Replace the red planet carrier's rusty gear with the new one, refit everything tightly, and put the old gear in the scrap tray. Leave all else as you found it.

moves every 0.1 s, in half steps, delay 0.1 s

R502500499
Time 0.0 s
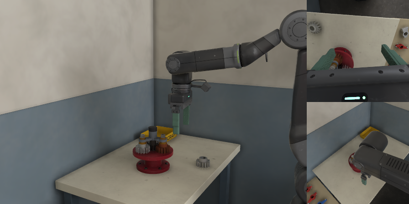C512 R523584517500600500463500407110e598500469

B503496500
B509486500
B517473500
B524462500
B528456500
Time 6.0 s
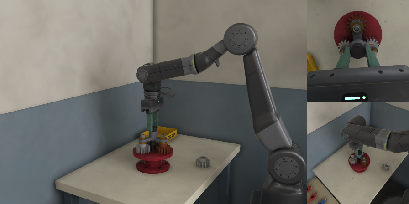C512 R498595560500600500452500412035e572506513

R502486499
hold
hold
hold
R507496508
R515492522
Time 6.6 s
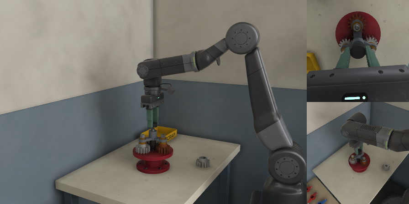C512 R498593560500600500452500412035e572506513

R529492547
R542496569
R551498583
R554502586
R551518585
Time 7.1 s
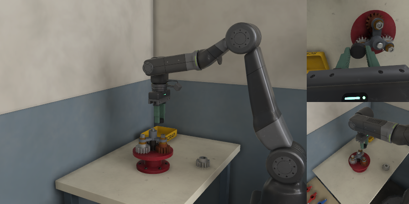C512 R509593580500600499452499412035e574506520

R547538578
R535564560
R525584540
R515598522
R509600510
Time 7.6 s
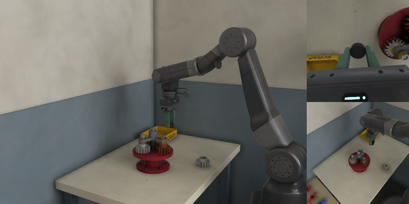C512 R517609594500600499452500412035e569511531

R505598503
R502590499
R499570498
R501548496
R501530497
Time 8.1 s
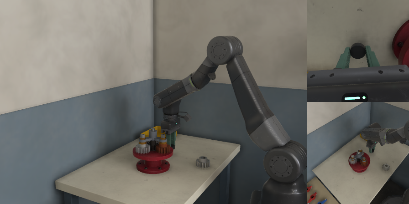C512 R518633595500600500452500412035e562518538

R501520497501500502512
R501510497
hold
hold
hold
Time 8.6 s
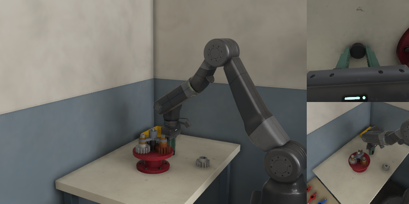C512 R518638595499600500452500412038e561519539

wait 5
R499498498
hold
hold
hold
R500484500500502500500
R500466500500508500500
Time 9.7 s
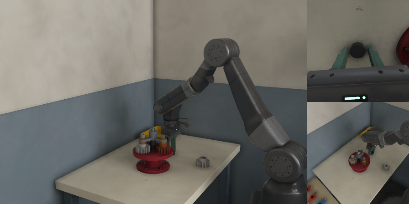C512 R518635595499600500450500413047e561518538

R501440497500534500500
R501416497500564500500
R501400496500578500500
R498396492500582500500
R491398486500586500500
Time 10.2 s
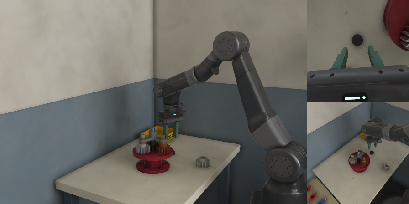C512 R517611594499600500408499461047e569511531

R483404478499592498500
R475422468499596498500
R467442460500596500481
R457462448501596502500
R450478438501594502500
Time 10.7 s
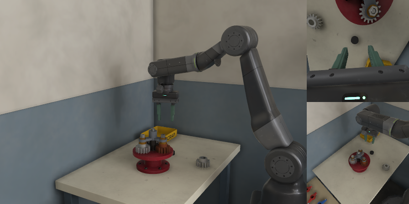C512 R509594585500600501409500541047e572508523

R445492431500586500500
R446500433498574501500
R463506455498554501500
R483508480501534502500
R496506493501518502500
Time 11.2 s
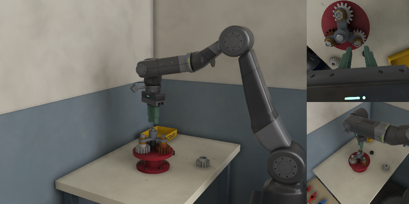C512 R497595571500600501450500586028e568508518

hold
hold
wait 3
R503500501
hold
hold
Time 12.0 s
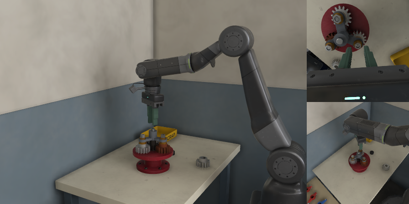C512 R498595572500600500451500587028e568508518

hold
R503506497
R504516499
R502526499
R502530499
R501524497
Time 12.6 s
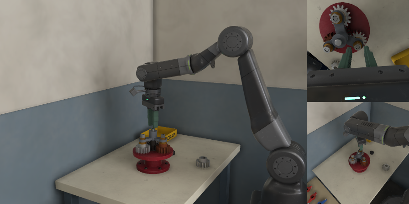C512 R498600572500600500451500587028e567509519

R501518497
hold
R502502499
R502498499500500500472
hold
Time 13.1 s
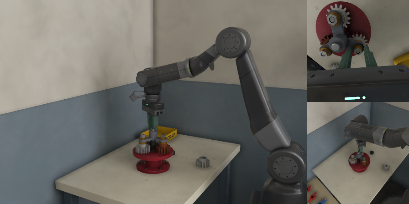C512 R498603572500600500451500587028e566509519

hold
hold
hold
hold
R502498499500456500500
R502498499500410500500
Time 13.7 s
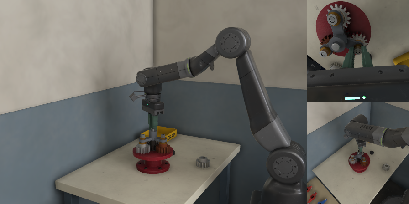C512 R498603572500600500432500573016e566509519

R502498499500394500500
R502498499500394500500
R502498499500394500500
R502498499500394500500
R502498499500394500500
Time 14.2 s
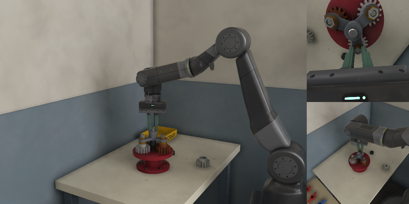C512 R498603572500600500401500490016e566509519

R502498499500394500500
R502498499500394500500
R502498499500394500500
R502498499500392500500
R502498499500392500500
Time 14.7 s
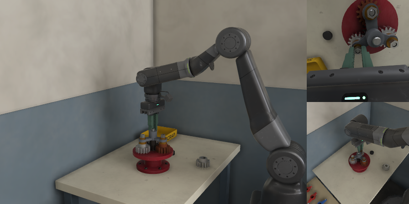C512 R498603572500600500457500410016e566509519

R502498499500394500500
R502498499500394500500
R502498499500394500500
R502498499500394500500
R502498499500394500500
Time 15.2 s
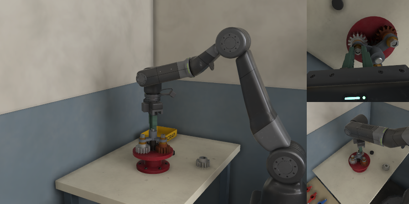C512 R498603572500600500554500416016e566509519

R502498499500394500500
R502498499500394500500
R502498499500394500500
R502498499500394500500
R502498499500394500500
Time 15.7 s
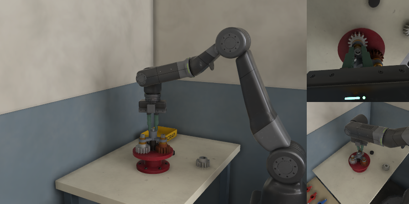C512 R498603572500600500600500502016e566509519

R502498499500394500500
R502498499500400500500
R502498499500438500500
hold
hold
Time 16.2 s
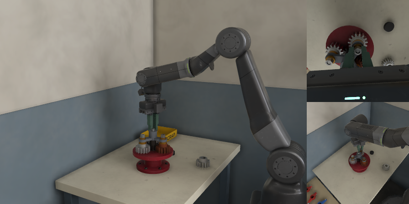C512 R498603572500600500576500565016e566509519

R502498499500500500500
hold
R502498499500500500510
hold
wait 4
R501500497500508500500
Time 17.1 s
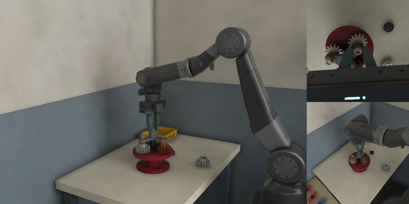C512 R498603572500600500576500565026e566509519

R501500497500544500500
R502498499500584500500
R502498499500602500500
R502498499500604500500
R502500499500604500500
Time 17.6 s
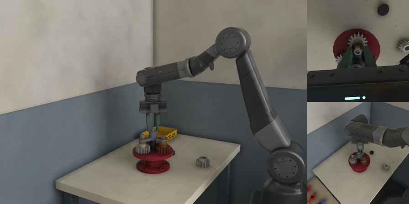C512 R498603572500600500600500497026e566509519

R502500499502604499500
R501498497502604499500
R501498497500604500500
R502498499501606502500
R502498499500606500500
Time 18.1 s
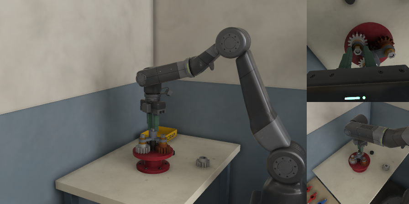C512 R498603572500600500551500414026e566509519

R501498497500604500500
R500500500500604500500
R502498499500604500500
R502498499500604500500
R501498497501604502500
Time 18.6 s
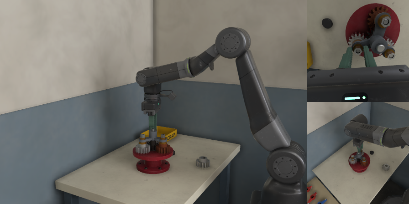C512 R498603572500600500455500411026e566509519

R501500497501606502500
R502498499500606500500
R502498499500604500500
R502500499500604500500
R502498499500604500500
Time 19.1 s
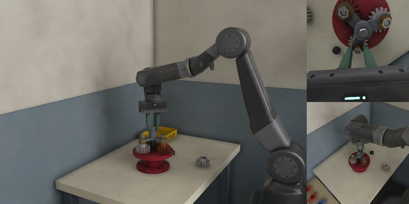C512 R498603572500600500400500491026e566509519

R502498499500604500500
R501498497501604502500
R501500497501606502500
R502498499500606500500
R502498499500604500500
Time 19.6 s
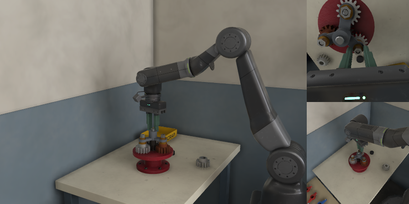C512 R498603572500600500439500579026e566509519

R502498499500596500500
R501498497500560500500
hold
R502500499
R502500499501500502474
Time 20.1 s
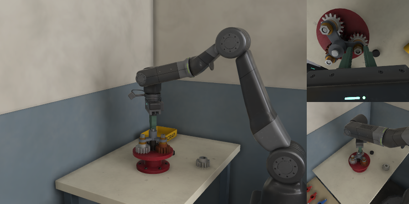C512 R498603572500600500481500598026e566509519

hold
R502498499500500500500
hold
R502498499500492500500
R502498499500456500500
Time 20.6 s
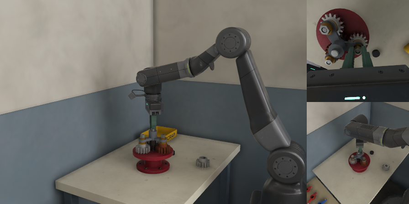C512 R498603572500600500479500598016e566509519

R502498499500416500500
R502498499500398500500
R502498499500396500500
R502498499500396500500
R502498499500396500500
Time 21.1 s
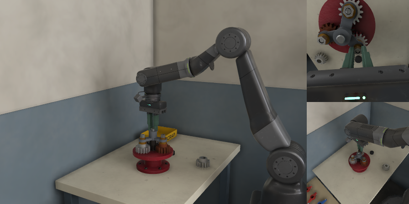C512 R498603572500600500410500543016e566509519

R502498499500394500500
R502498499500394500500
R502498499500396500500
R502498499500396500500
R502498499500396500500
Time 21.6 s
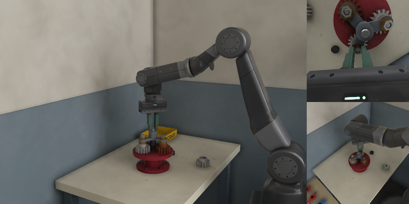C512 R498603572500600500415500447016e566509519

R502498499500396500500
R502498499500394500500
R502498499500394500500
R502498499500396500500
R502498499500396500500
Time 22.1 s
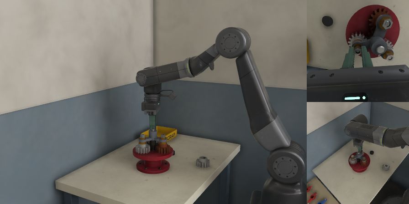C512 R498603572500600500500500400016e566509519

R502498499500396500500
R502498499500396500500
R502498499500394500500
R502498499500394500500
R502498499500396500500
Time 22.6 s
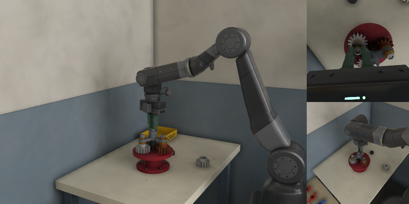C512 R498603572500600500584500446016e566509519

R502498499500396500500
R502498499500396500500
R502498499500394500500
R502498499500394500500
R502498499500404500500
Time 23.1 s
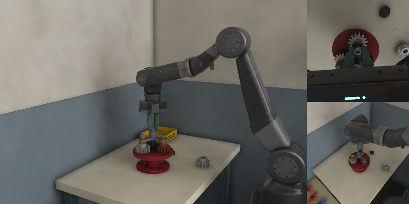C512 R498603572500600500590500543016e566509519

R502498499500440500500
hold
hold
R502498499500500500500
hold
R502498499500500500510
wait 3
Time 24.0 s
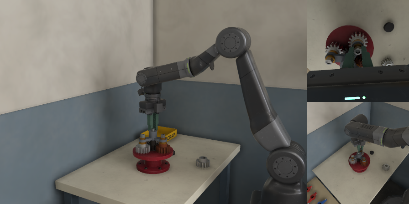C512 R498603572500600500576500565016e566509519

hold
hold
R501498497500508500500
R501498497500544500500
R502498499500584500500
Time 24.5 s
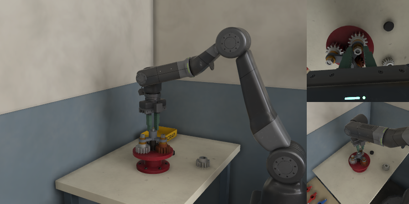C512 R498602572500600500585500553026e566509519

R502500499500602500500
R502500499500604500500
R502498499500604500500
R502498499500604500500
R501498497500606500500
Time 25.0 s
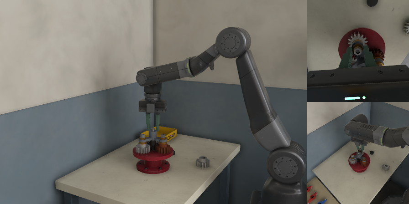C512 R498602572500600500591500458026e566509519

R501500497500606500500
R502498499500604500500
R502498499500604500500
R502498499500604500500
R501500497500604500500
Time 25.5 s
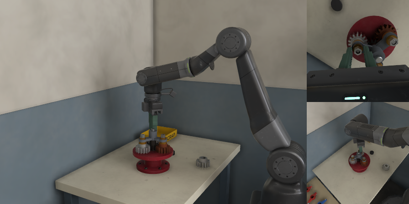C512 R498602572500600500503500400026e566509519

R501498497500604500500
R502498499500604500500
R500498500500606500500
R500500500500606500500
R502500499500604500500
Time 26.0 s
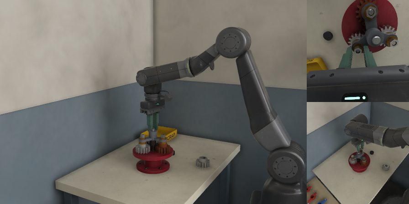C512 R498602572500600500423500436026e566509519

R504498499500604500500
R501498497500604500500
R501498497500604500500
R502498499500606500500
R502498499500606500500
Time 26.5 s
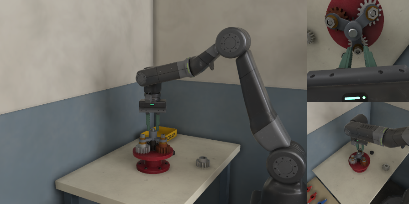C512 R498602572500600500405500531026e566509519

R502500499500604500500
R502500499501604502500
R502498499501604502500
R501498497500598500500
R499498498500560500500
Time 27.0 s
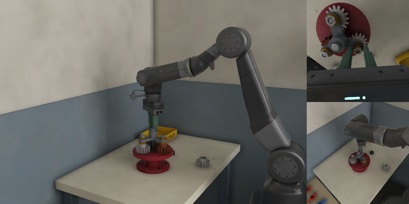C512 R498603572500600500478500598026e566509519

R500498500500520500500
R502498499
R504500499500500500474
hold
R501498497
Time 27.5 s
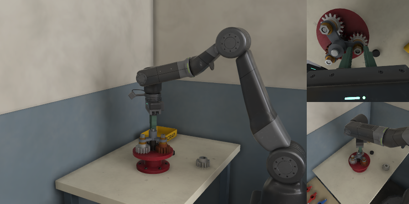C512 R498603572500600500482500598026e566509519

hold
hold
hold
R502498499500492500500
R502498499500454500500
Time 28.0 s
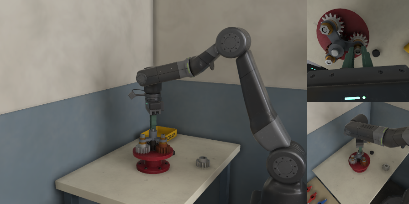C512 R498602572500600500479500598016e566509519

R502498499500416500500
R502498499500400500500
R502498499500396500500
R502498499500394500500
R502498499500394500500
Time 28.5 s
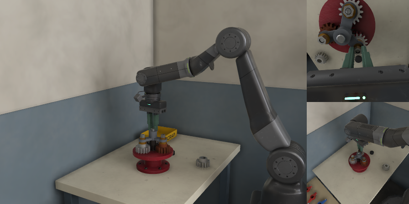C512 R498602572500600500410500543016e566509519

R502498499500396500500
R502498499500396500500
R502498499500396500500
R502498499500396500500
R502498499500394500500
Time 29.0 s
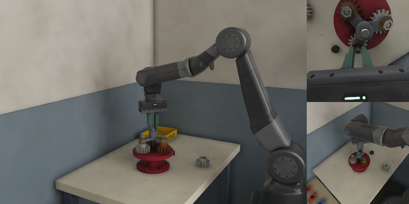C512 R498602572500600500415500447016e566509519

R502498499500394500500
R502498499500396500500
R502498499500396500500
R502498499500396500500
R502498499500396500500
